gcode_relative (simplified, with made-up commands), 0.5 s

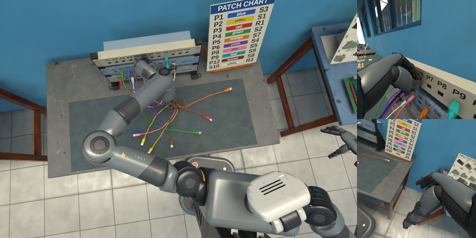R 308 -420 224, -7 29 -95, 98 18 -2, 96, tips 17 -13 122, 29 106 123, 6 107 125, -18 107 121. L 574 450 304, 71 16 -69, -13 -93 -35, 2, tips 18 -36 123, 24 -50 123, 6 -58 124, -14 -42 56. Base. Camera 127 240 1196, 21 3 -98, 12 -99 0

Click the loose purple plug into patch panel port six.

T2 G91 G1 X0.0 Y0.0 Z0.0 A0.0 B0.0 C0.0 S0.0
T2 M100 (thumb) -0.5 9.2 3.2
T2 M100 (index) -0.2 0.0 0.2
T2 M100 (middle) 0.0 -6.2 2.5
M100 (base) -0.1 0.0 0.0
